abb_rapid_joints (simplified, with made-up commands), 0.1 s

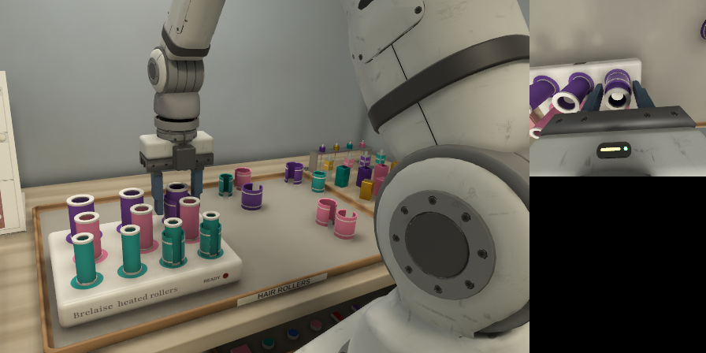R joints 5 31 114 0 34 7, 541 -40 80, 1 0 -100, -19 -98 0, 54. Torso joints 512. Camera -19 276 376, 69 -63 -35, -66 -75 7
MoveAbsJ [4.7,31.0,114.3,-0.4,34.1,6.8], v10, fine, tool0;
g_MoveTo 53.6;
Set_torso [512.4];

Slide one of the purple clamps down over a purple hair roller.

MoveAbsJ [4.7,29.2,114.2,-0.4,35.9,6.8], v80, fine, tool0;
